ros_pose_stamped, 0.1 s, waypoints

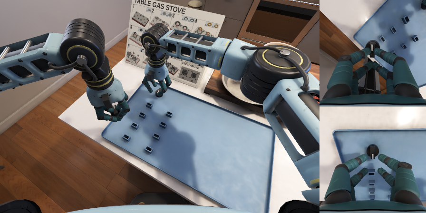R 538 13 62, 0 0 -100, -47 -88 0, 23, tips 18 -19 131, 19 20 131, -19 20 131, -19 -19 131. L 360 133 152, 0 0 -100, 35 -94 0, 5, tips 19 9 129, 19 -12 130, -19 -5 130, -19 4 130. Base. Head 0 55. Camera 127 1 523, 57 0 -82, 0 -100 0
right_pose: {position: {x: 0.5382, y: 0.0131, z: 0.0616}, orientation: {x: 0.970, y: -0.243, z: -0.001, w: 0.000}}
right_gripper: {position: 0.0225}
right_thumb: {thumb_x: 0.0184, thumb_y: -0.0191, thumb_z: 0.1306}
right_index: {index_x: 0.0186, index_y: 0.0196, index_z: 0.1308}
right_middle: {middle_x: -0.0186, middle_y: 0.0196, middle_z: 0.1309}
right_ring: {ring_x: -0.0186, ring_y: -0.0192, ring_z: 0.1308}
left_pose: {position: {x: 0.3603, y: 0.1328, z: 0.1524}, orientation: {x: 0.985, y: 0.175, z: 0.000, w: 0.000}}
left_gripper: {position: 0.0047}
left_thumb: {thumb_x: 0.0186, thumb_y: 0.0093, thumb_z: 0.1294}
left_index: {index_x: 0.0186, index_y: -0.0116, index_z: 0.1304}
left_middle: {middle_x: -0.0186, middle_y: -0.0053, middle_z: 0.1298}
left_ring: {ring_x: -0.0186, ring_y: 0.0037, ring_z: 0.1302}
base: {forward: 0.0000, left: 0.0000, turn_left: 0.000}
head: {pan: 0.001, tilt: 0.960}

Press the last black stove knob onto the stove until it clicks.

right_pose: {position: {x: 0.5382, y: 0.0131, z: 0.0356}, orientation: {x: 0.970, y: -0.243, z: 0.000, w: 0.002}}
right_gripper: {position: 0.0226}
right_thumb: {thumb_x: 0.0184, thumb_y: -0.0189, thumb_z: 0.1306}
right_index: {index_x: 0.0186, index_y: 0.0197, index_z: 0.1307}
right_middle: {middle_x: -0.0186, middle_y: 0.0197, middle_z: 0.1309}
left_pose: {position: {x: 0.3601, y: 0.1319, z: 0.1520}, orientation: {x: 0.985, y: 0.171, z: 0.000, w: -0.001}}
left_gripper: {position: 0.0000}
left_thumb: {thumb_x: 0.0186, thumb_y: -0.0178, thumb_z: 0.1124}
left_index: {index_x: 0.0186, index_y: 0.0323, index_z: 0.0924}
left_middle: {middle_x: -0.0186, middle_y: 0.0337, middle_z: 0.0935}
left_ring: {ring_x: -0.0186, ring_y: -0.0365, ring_z: 0.0918}
base: {forward: 0.0000, left: 0.0004, turn_left: 0.000}
head: {pan: 0.009, tilt: 0.957}
